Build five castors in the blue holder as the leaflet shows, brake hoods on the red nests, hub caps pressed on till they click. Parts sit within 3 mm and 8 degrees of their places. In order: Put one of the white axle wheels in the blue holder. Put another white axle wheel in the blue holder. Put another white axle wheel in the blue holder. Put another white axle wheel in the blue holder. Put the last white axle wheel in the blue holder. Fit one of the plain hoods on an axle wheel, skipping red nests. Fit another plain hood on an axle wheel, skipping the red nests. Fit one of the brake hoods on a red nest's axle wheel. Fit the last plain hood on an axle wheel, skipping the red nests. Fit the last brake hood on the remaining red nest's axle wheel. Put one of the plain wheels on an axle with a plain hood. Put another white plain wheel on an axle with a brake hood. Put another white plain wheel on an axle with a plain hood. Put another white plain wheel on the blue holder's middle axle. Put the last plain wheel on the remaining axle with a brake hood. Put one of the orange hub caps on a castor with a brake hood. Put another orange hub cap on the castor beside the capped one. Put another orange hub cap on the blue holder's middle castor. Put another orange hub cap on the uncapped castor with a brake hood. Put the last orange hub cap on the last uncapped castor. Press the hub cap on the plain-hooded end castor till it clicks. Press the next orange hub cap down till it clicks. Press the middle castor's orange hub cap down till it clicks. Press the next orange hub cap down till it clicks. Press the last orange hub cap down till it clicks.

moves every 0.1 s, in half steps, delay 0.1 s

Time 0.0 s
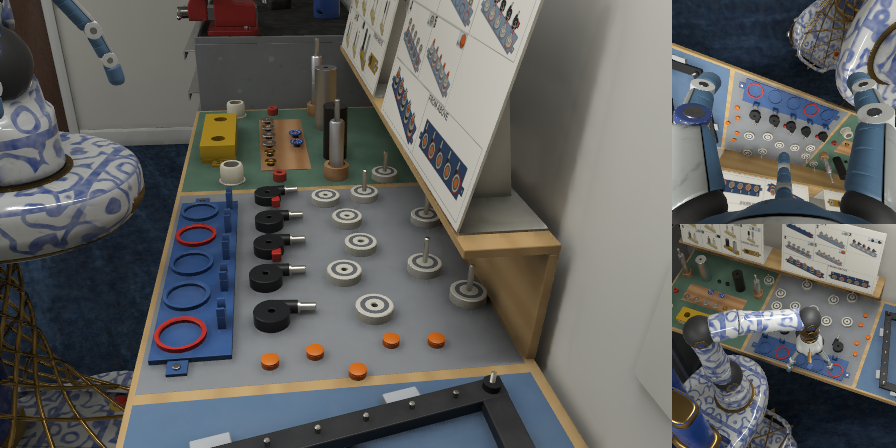C529 R422542406500600500503500600142t500418647i571541647m429541647e371468467

hold
R504504509500502500500t500506500i495497500m505497500
R513510523500506500500t500512500i490494500m510494500
R523520545500510500500t500511500i490494500m510494500
R534528564500516500500t500509499i491495499m509495499
R541536578500520500500t500506500i491495500m509495500
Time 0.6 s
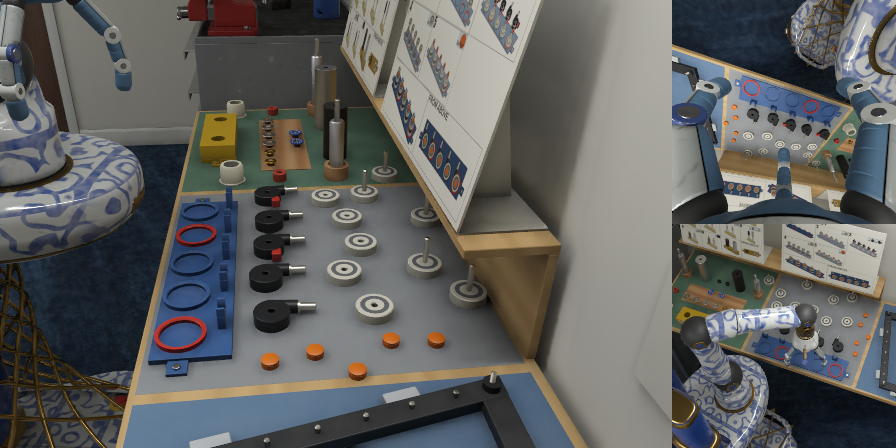C529 R428547417500600500513500599119t500432647i558533647m442533647e369468469

R546538585500520500500t500505500i490495500m510495500
R546540589502520499500t500506500i490494500m510494500
R546540589502522499500t500507500i490494500m510494500
R548540588502522499500t500508500i490494500m510494500
R548540588502522499500t500508500i490494500m510494500
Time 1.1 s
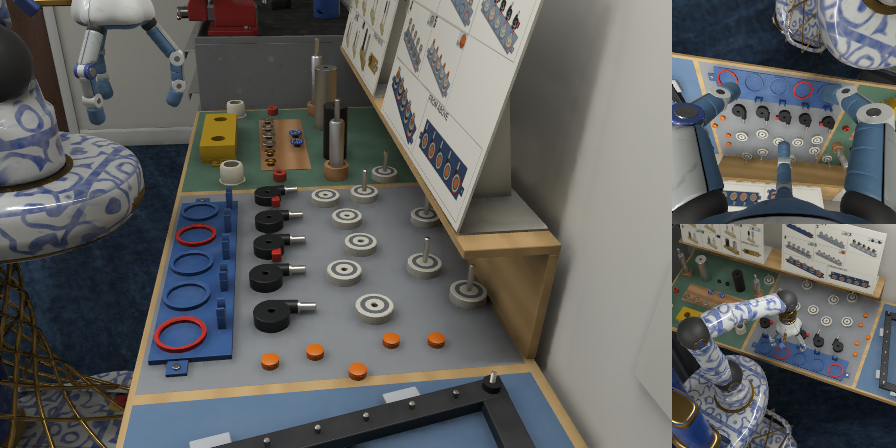C529 R438557438499600499530501595092t500441647i545526647m455526647e369468470

R548540588502522499500t500508500i491495500m509495500
R546540589501520497500t500508500i496498500m504498500
R544540586503520498500t500509500i496498500m504498500
R542536580503520498500t500510500
R535528563502516499500t500504500i493496499m507496499
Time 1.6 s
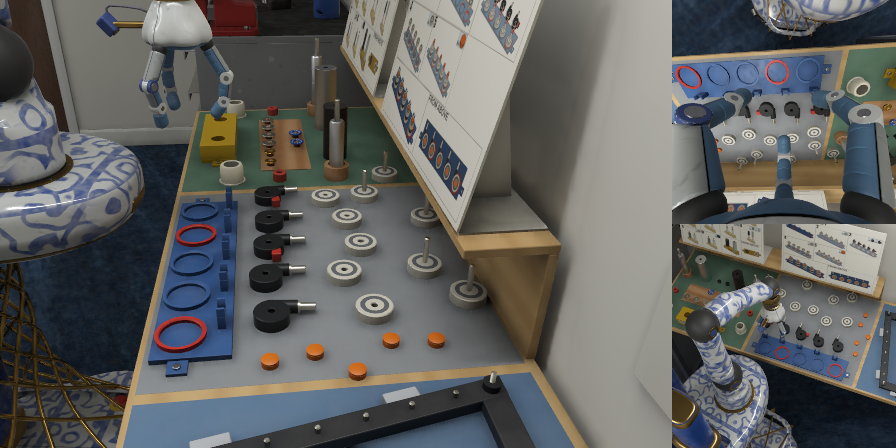C529 R450567461499600499548501588071t500454647i536521647m464521647e378468468

R524520546502510499500t500514497i479488494m521488494
R515512526t500501500i499499500m501499500
R507504510502502499500t500501500i506503501m494503501
hold
hold
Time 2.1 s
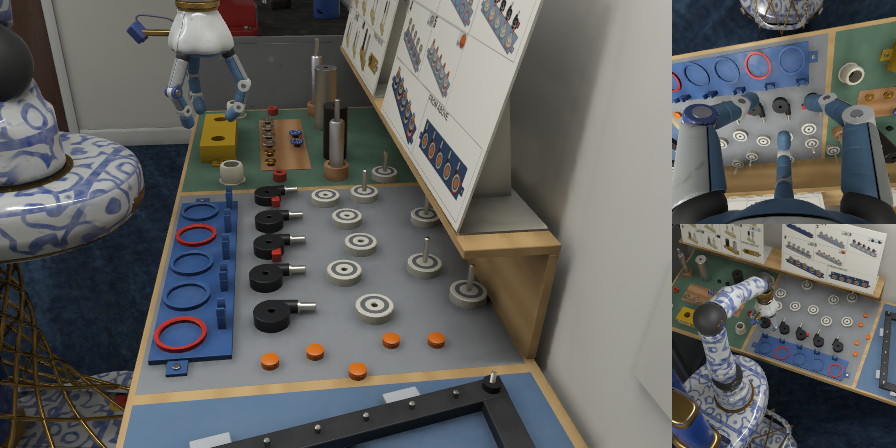C529 R453570468499600500553501585062t500460646i533519646m467519646e383468467

hold
B500497501
B498490504
B496481509
B495471513
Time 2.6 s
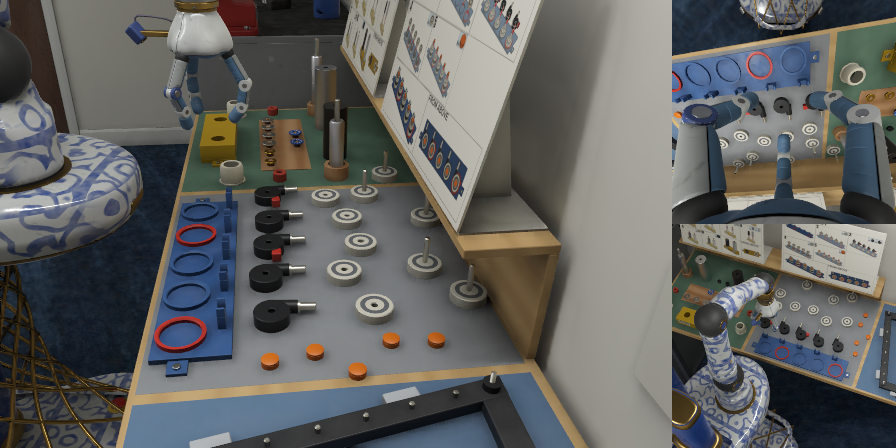C529 R452570465500600500552500586065t500460646i535520647m465520647e382468463

B495464516
B494457519
B493453521
B492451522
B492452521
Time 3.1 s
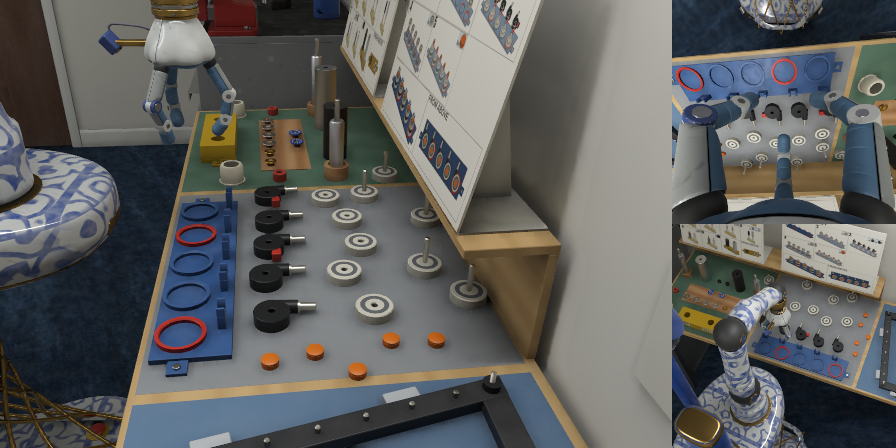C529 R448570447500600500545500589065t500460646i535520647m465520647e378468442

B493453521
B494459518
B494465516
B495474512
B497483507
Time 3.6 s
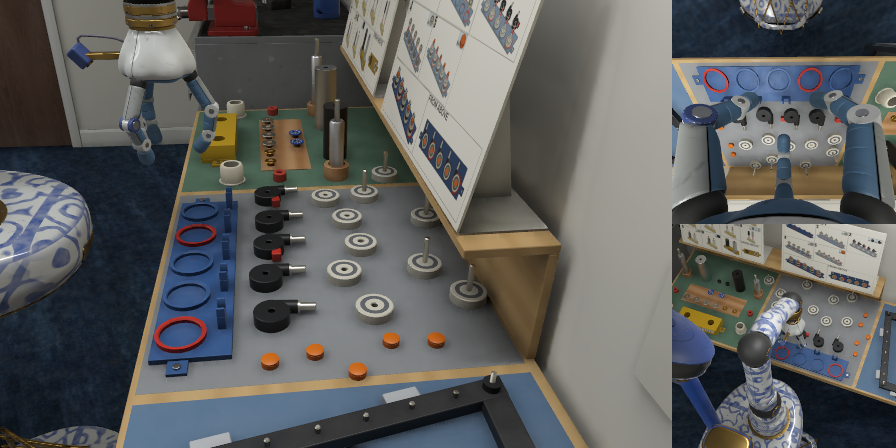C529 R445570434500600500540500592065t500460646i535520647m465520647e376468422

B499492503
hold
hold
hold
R516506499501500494500
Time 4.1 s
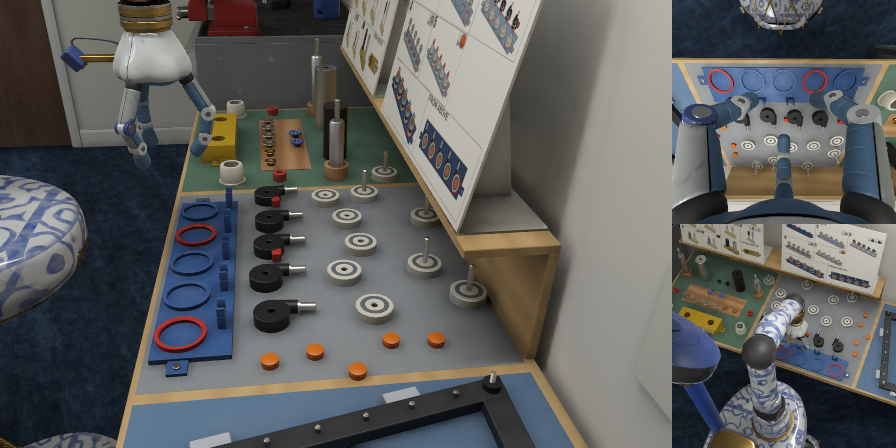C529 R445570432500600500539500592065t500460646i535520647m465520647e376468420

R533514499500500490500
R554524497500500483500
R573532497503500476500
R584538496504500471500
R591540496503500469500
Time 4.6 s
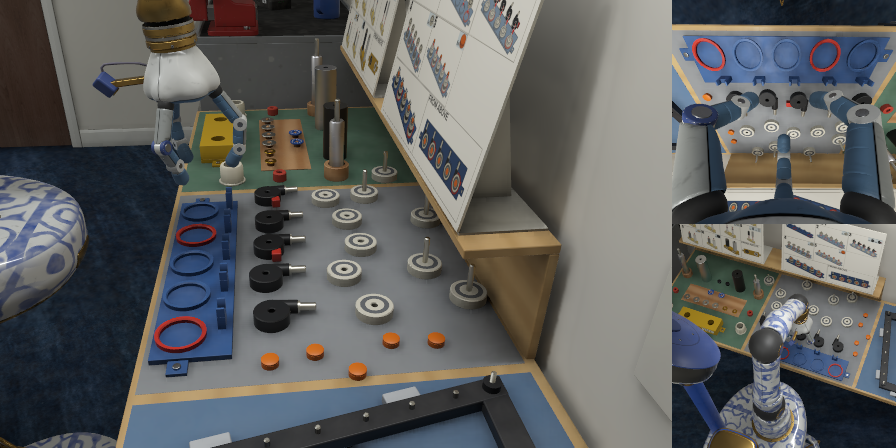C529 R461577432516599502538492592066t500459646i536520647m464520647e386469419

R596540495504500466500
R596540495504500466500
R594540496504500466500
R593540498502500467500
R593542498502502467500
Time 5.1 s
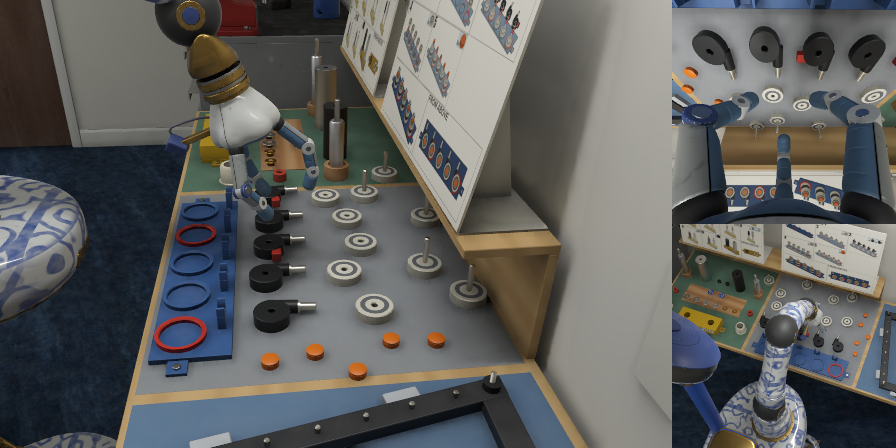C529 R487588432542590505534479591066t500459646i536520647m464520647e405474417

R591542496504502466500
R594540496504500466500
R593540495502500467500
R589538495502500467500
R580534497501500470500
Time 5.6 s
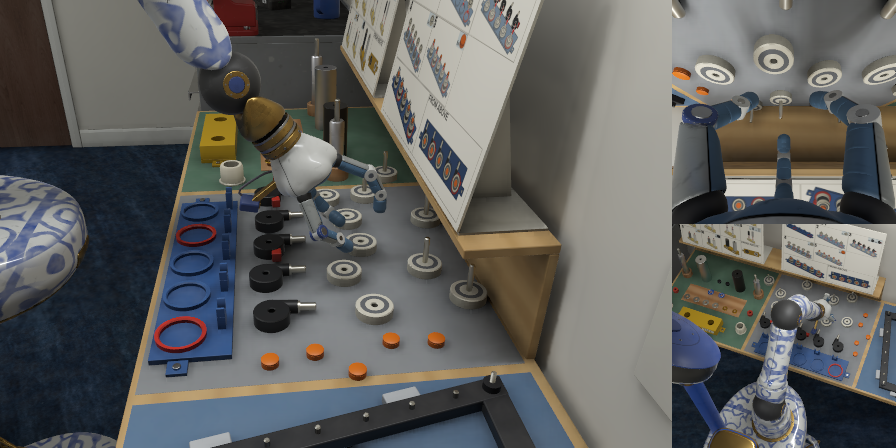C529 R513599431565575508527467590066t500459646i536520647m464520647e424486426

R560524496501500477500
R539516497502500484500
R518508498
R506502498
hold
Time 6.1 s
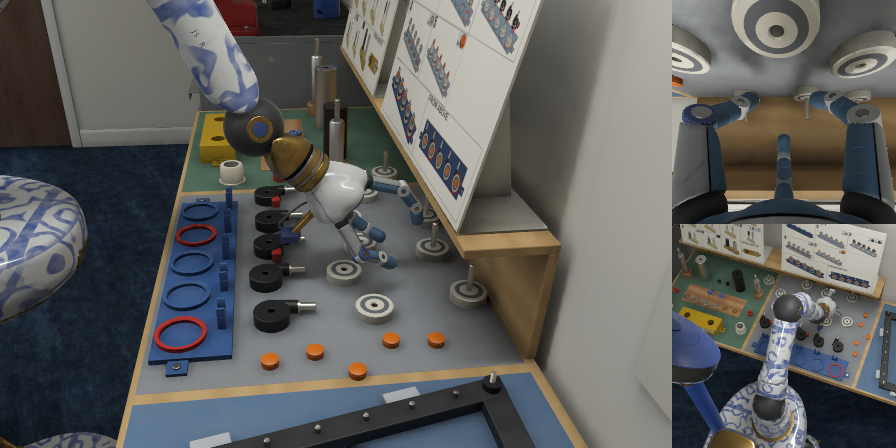C529 R522603431573567509523463590066t500459646i536520647m464520647e431493429

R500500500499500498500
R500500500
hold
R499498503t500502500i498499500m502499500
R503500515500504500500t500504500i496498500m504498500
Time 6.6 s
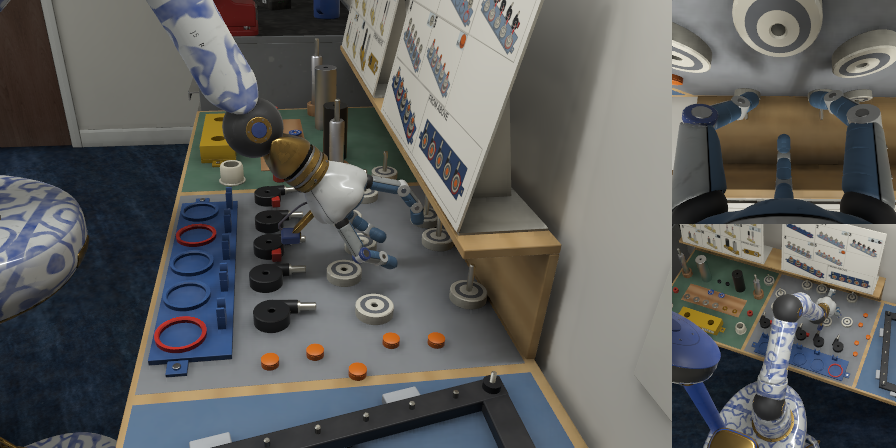C529 R522602431574567509523463590064t500460646i535520647m465520647e431493430

R507500529501508497500t500504500i496498500m504498500
R515502550499514496500t500504500i496498500m504498500
R519502567499518496500t500504500i496498500m504497500
R519500574499520496500t500504500i496498500m504497500
R517500571499520496500t500504500i496498500m504497500
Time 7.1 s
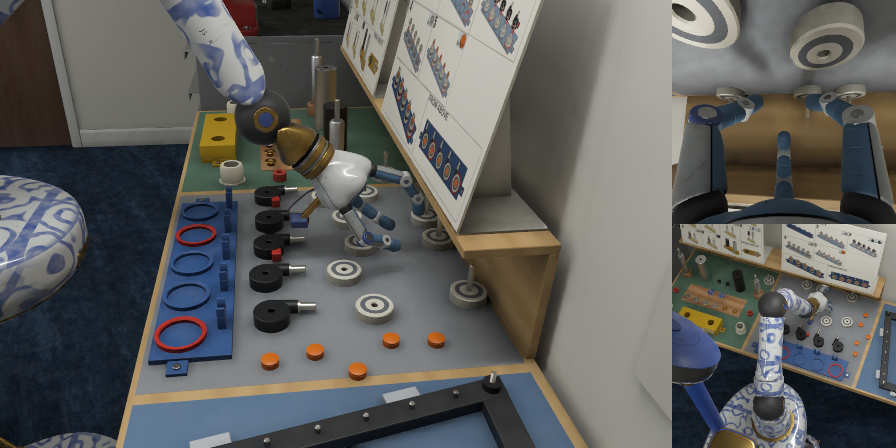C529 R526603444576565500533462586052t500466646i530517647m470517647e429498448

R514500556499516496500t500504500i496498500m504498500
R509500538499512496500t500504500i496497500m505498500
R505498518t500504500i496497500m504498500
Rt500504500i496497500m504498500
Rt500504500i496498500m504498500
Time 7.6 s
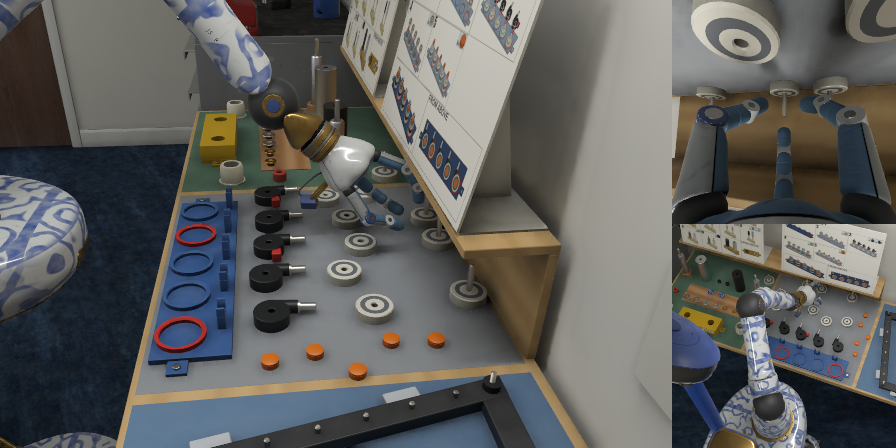C529 R528603453577563493540461583039t500472646i524513647m476514647e425504462

Rt500504500i496498500m504498500
Rt500504500i496498500m504498500
Rt500504500i496498500m504497500
Rt500504500i496498500m504497500
Rt500504500i496498500m504497500
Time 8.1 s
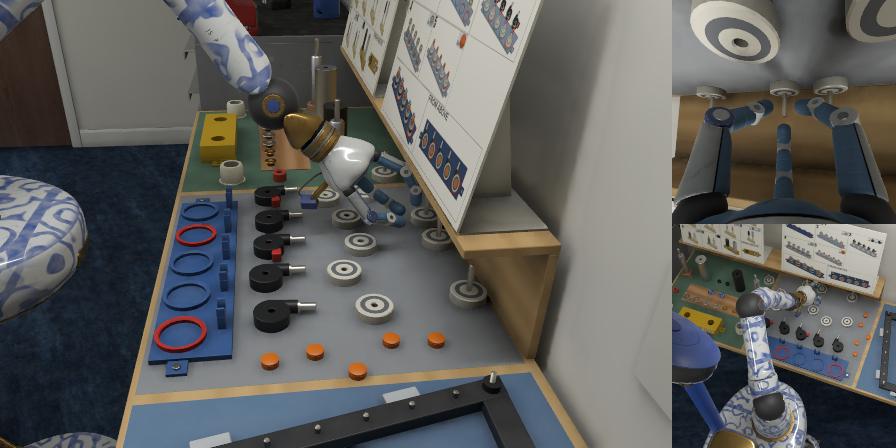C529 R528603453577563493540461583026t500478646i518511647m482510647e425504462

R509508499t500504500i496498500m505498500
R523518499t500504500i496497500m505498500
R537524497t500504500i496497500m505498500
R541528496t500504500i495497500m505497500
R534528496t500504500i495498500m505497500
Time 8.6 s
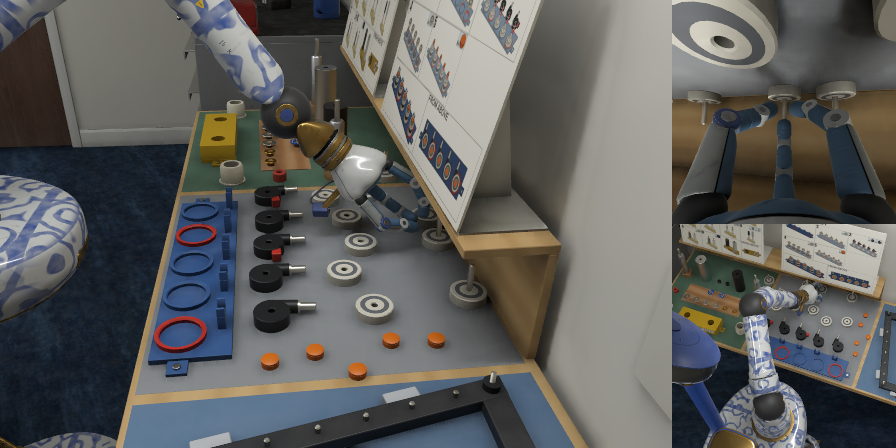C529 R535608452577563493540461583013t500485646i513507647m488507647e430510462

R519522499t500504501i495498500m505497500
R504512499t500504501i495497500m505497500
R496506501i497497500m505497499
R487504502t500499499i497496500m504497499
R475504502t500507497i495494496m509495495
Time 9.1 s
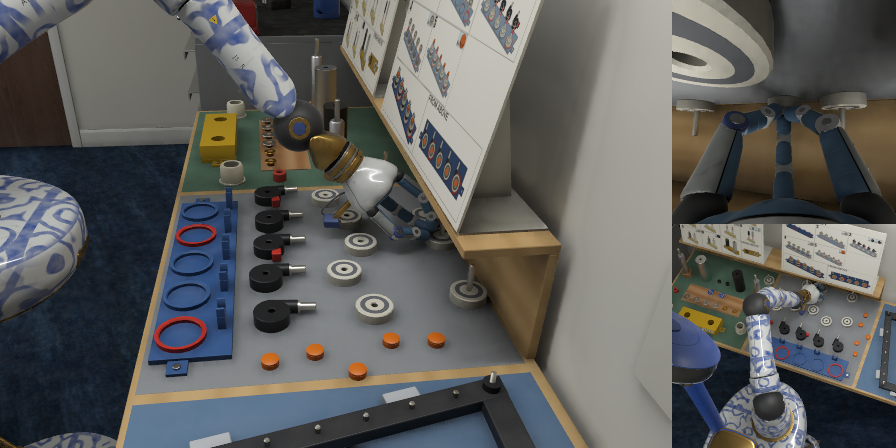C529 R536611452577563493539461583002t500489647i505505646m492503648e432513462

R465502502t500508496i494494495m511495494
R463500503t500509496i492495494m511495493
R463498503t500508496i491495494m512495493
R465498505t500508496i490494493m512494492
R475492502t500509496i489494493m513494492
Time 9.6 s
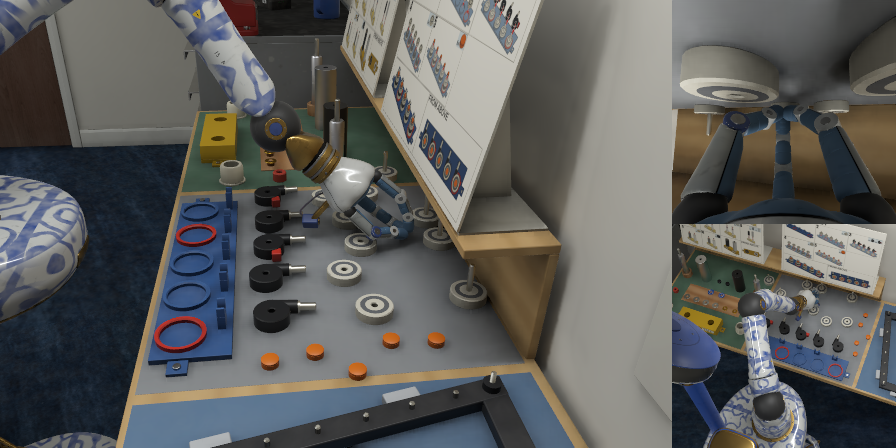C529 R526611453577563493539461583000t500492646i506503646m494502647e428509464

R489486502t500510495i488493492m514493491
R500488500t500506497i492496495m510496494
Rt500502499i498498498m504498497
R500498500t500501499
hold
hold
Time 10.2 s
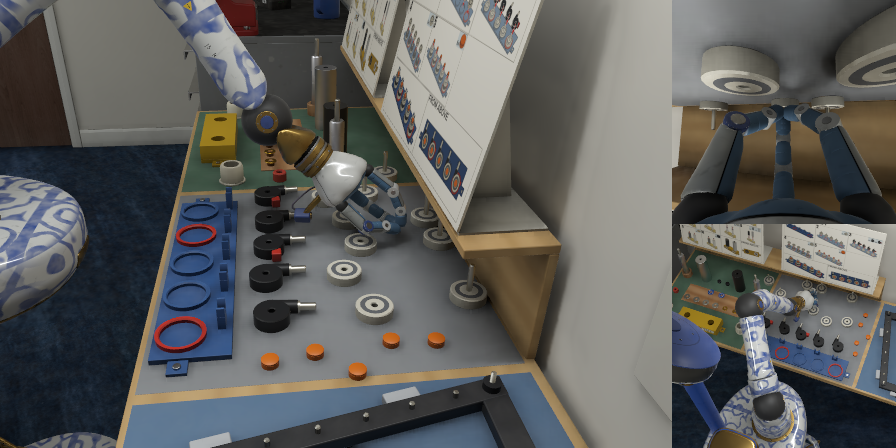C529 R525609453577563493540461583000t500491646i506503646m493502646e426507464

R502496503503498501500i497498499m505498498
R506492505506494501500t500498500i502501501m500501500
R509488506508494502500t500503501i498499501m502500500
R508488509508494502500
R506490508507494500500m503499500
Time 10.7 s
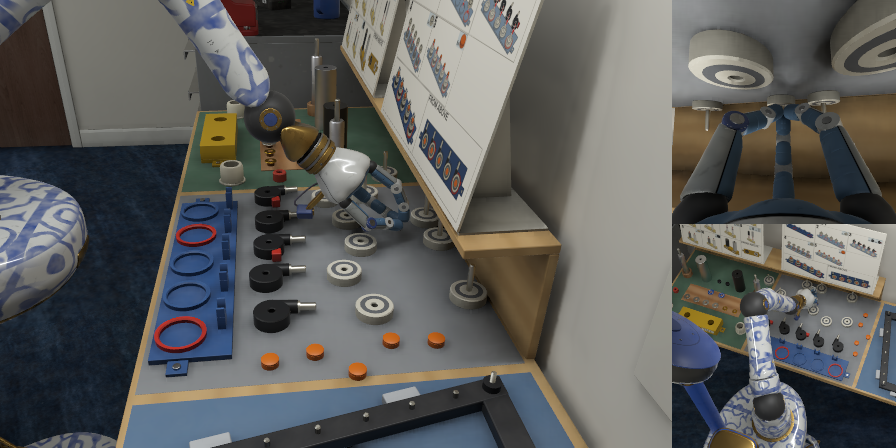C529 R527607455577564499537457583000t500492647i507504647m493504647e428504458

Rt500502499i497498498m504498498
R499500498501500502500t500505497i494496496m507496496
R500500500i493496496
hold
Ri494496497
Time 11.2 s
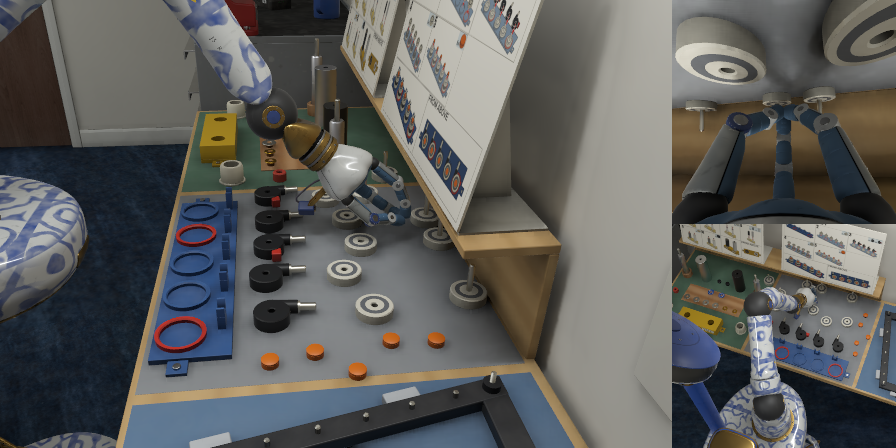C529 R527607455577564501536456582000t500492647i506504647m494503647e429503457

R509502499
R524504500
R536508500
R543510500
R544508501
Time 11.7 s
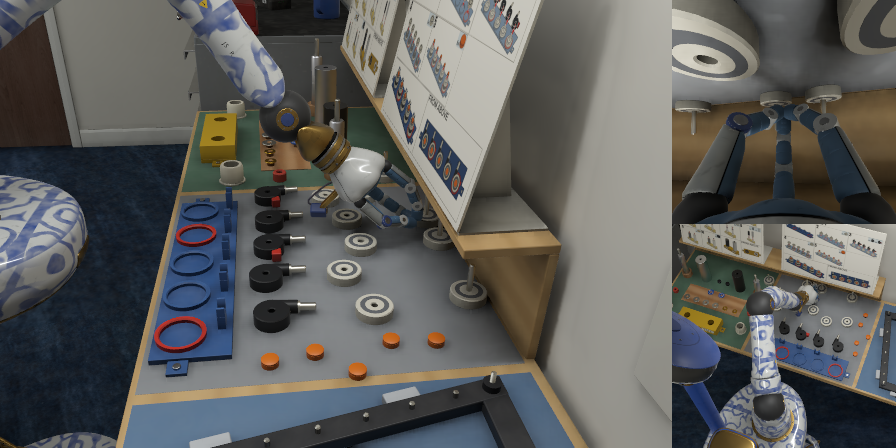C529 R534608456576564501536456582000t500492647i506504647m494503647e432507456

R542510501
R529510500
R513512498
R502508499t500504498
Rt500511494i485491490m515491490
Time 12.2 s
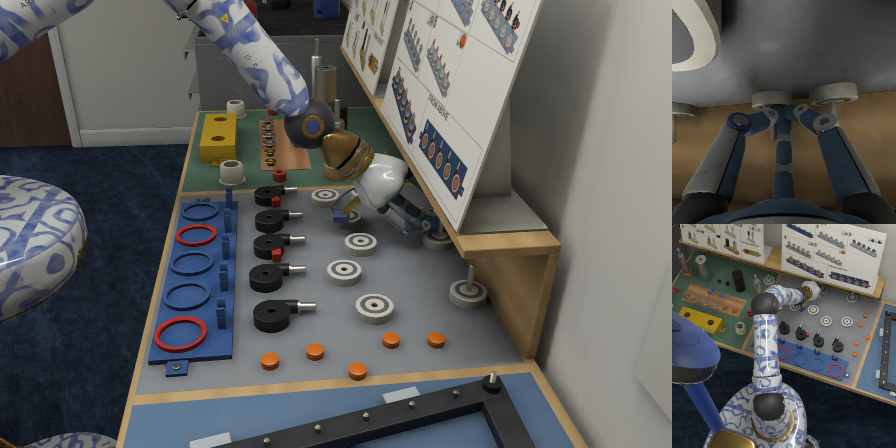C529 R540610456577564501536456582000t500494646i506504647m494504647e436512455

Rt500522486i472483476m529483476
Rt500530477i463478461m538478461
hold
R496502501
R488500501i464478462
R478500500
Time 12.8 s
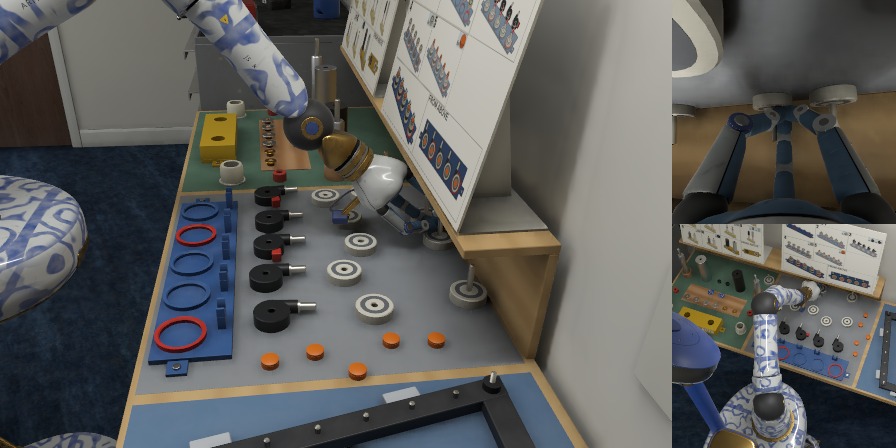C529 R539611456577564501536456582000t500495645i505504646m495503647e436511455

R470500499
R464500498
R463500499
R466498499
R468498500
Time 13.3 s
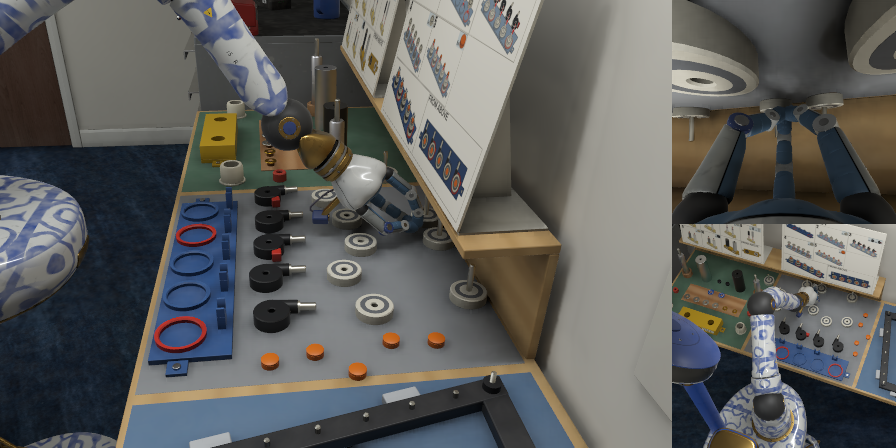C529 R530611455577564501536456582000t500495645i505504646m495503647e432507457

R476492500t500527479i465479464m536479463
R482488498t500522484i470483472m530482472
R490488500t500516489i477487481m524487481
Rt500510493i484491488m517491488
Rt500503497i493495495m508496495
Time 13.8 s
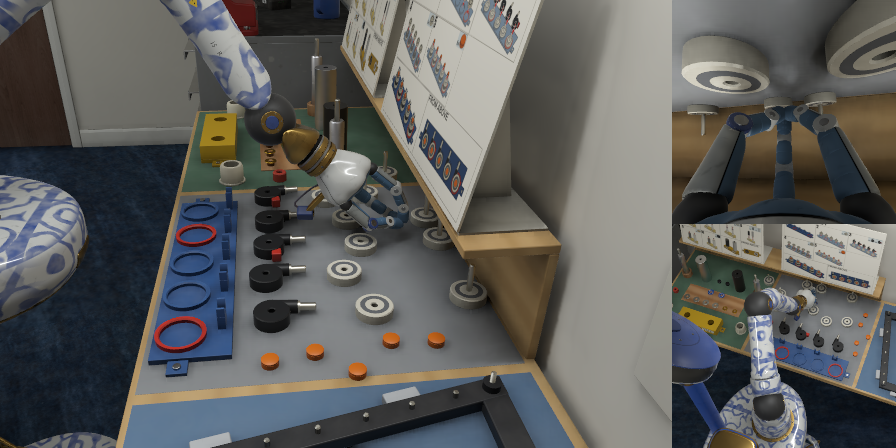C529 R526608455577564501536456582000t500494645i506504646m495503647e429504457

Rt500500499i498498498m503498498
hold
R490492500503500501500t500496500i502501499m498502499e497486485
R474480498507502500500t500481502i516510502m484510502
R467470494523508501500t500473501i529517501m471518501
R464464493539514505500t500469500i529517500m471517500
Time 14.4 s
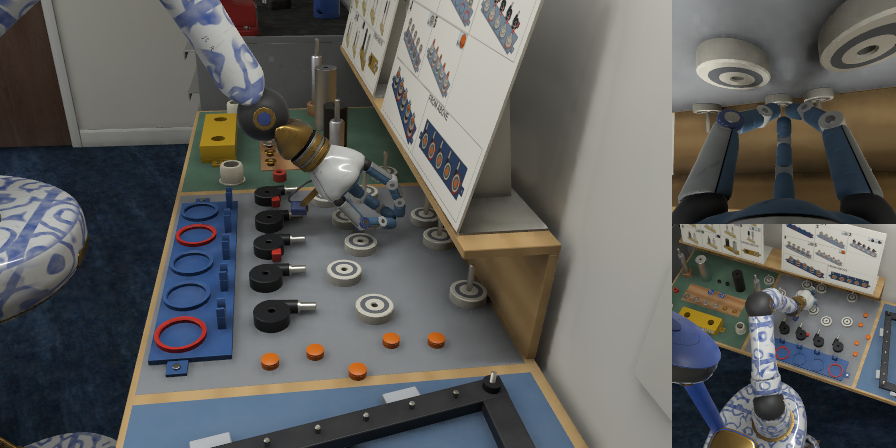C529 R522605455576564504538450578029t500476647i519511648m482511648e427498452

R472464490551518507500t500480499i519511499
R482472491556518508500m491505499
R492482491556518508500t500498500
R500488490556518508500
R506492491558518507500i499500500
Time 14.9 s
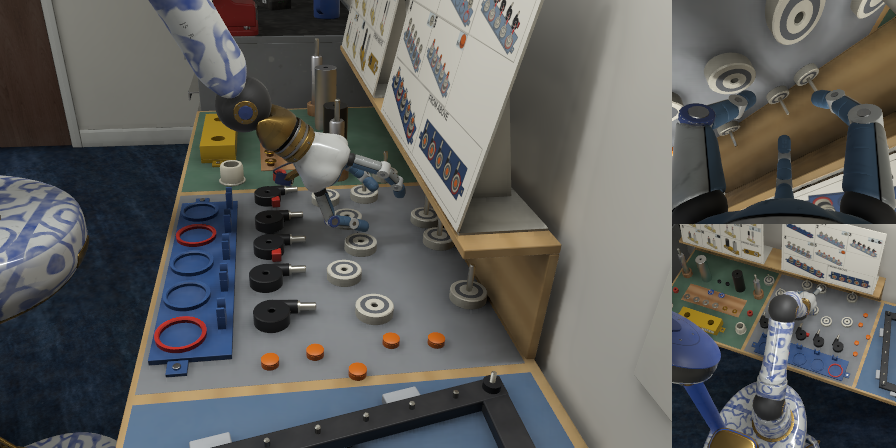C529 R517598453574564521553425539071t500457646i538522647m463522647e429491426

R510496490558518507500m500499500
R514500493558518507500
R514502493557518505500t500501500m501499499
R515506490557518505500
R517510489557518505500
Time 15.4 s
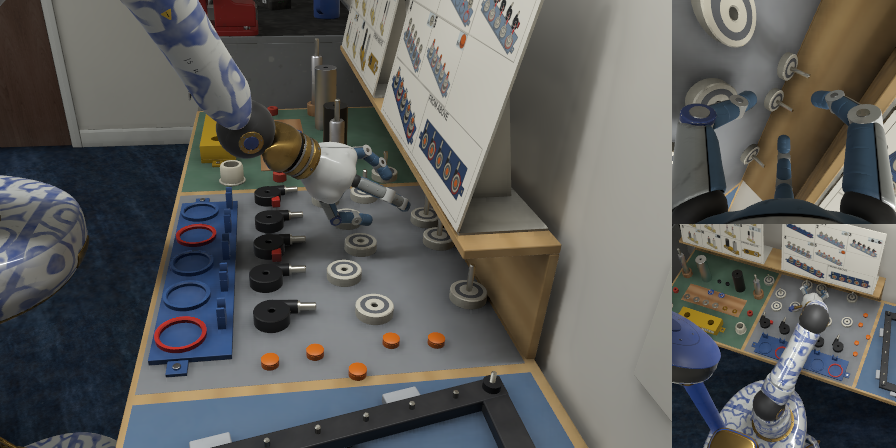C529 R521598452576553538561421489069t500458646i537522647m463521646e435498402

R518516488559518506500
R521520488558518504500
R530522484557518505500
R540524480554516505500
R540520477544514504500
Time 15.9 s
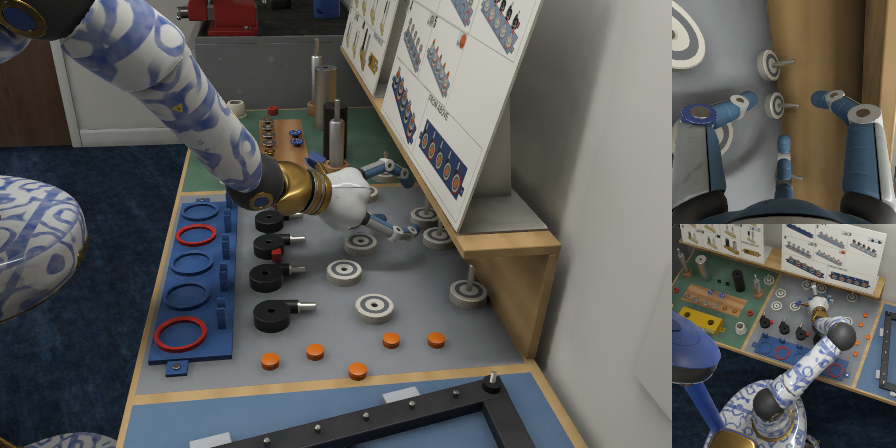C529 R528603449580536548560443443069t500458646i537522647m464521646e440520380

R536510478528510503500
R523504487514504500500
R510502493
hold
hold
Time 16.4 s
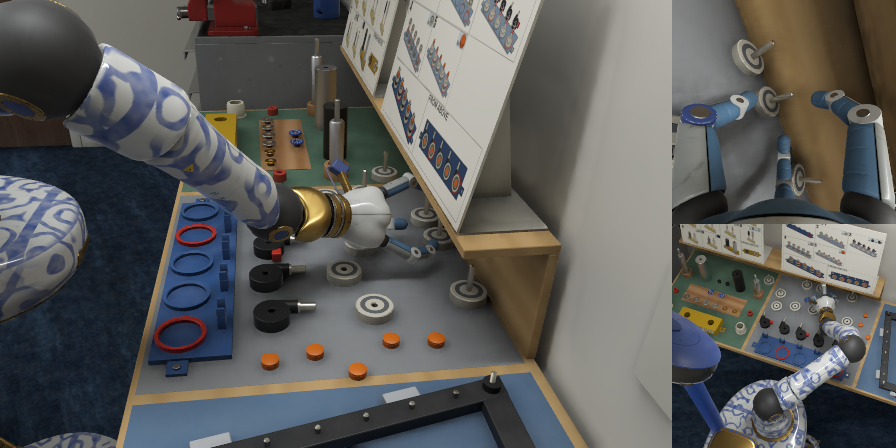C529 R534604446582531549558452434069t500458646i537522647m464521646e440529375

R510506508
R520512515
R526518521
R528518520
R526516521
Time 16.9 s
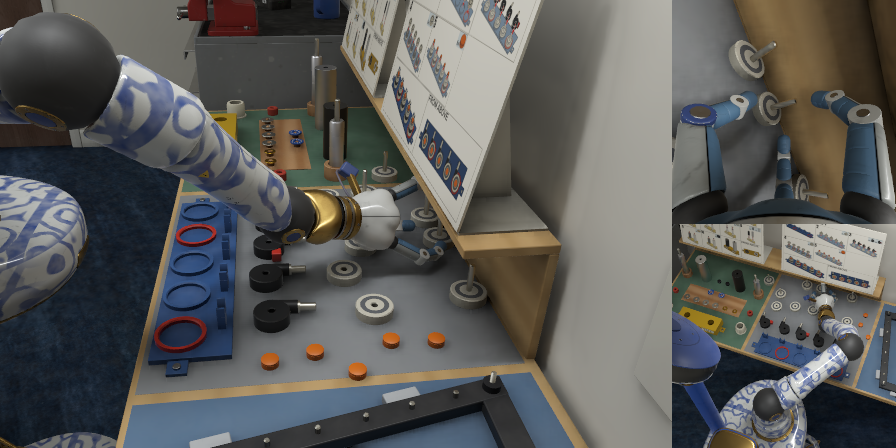C529 R539607450582531549558452434069t500458646i537522647m464521646e444533378

R521512517501502502500
R511508509
hold
hold
hold
Rt500503500i497498499m502499500
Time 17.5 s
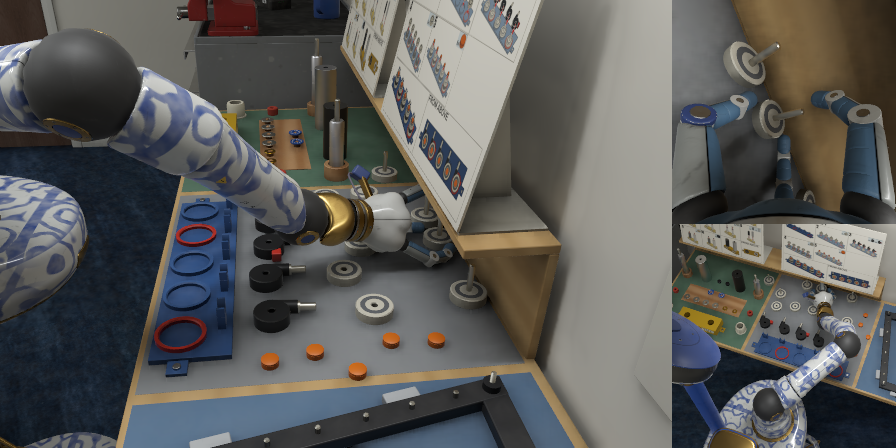C529 R542609452582531548557453433068t500458646i536521647m464521646e446536381

Rt500505500i495497499m504498500
Ri496497500
Rt500505500i496497500m504498500
Rt500504500i496498500m504498500
Rt500501500i498499500m501499500
Rt500506498i493496498m507496498
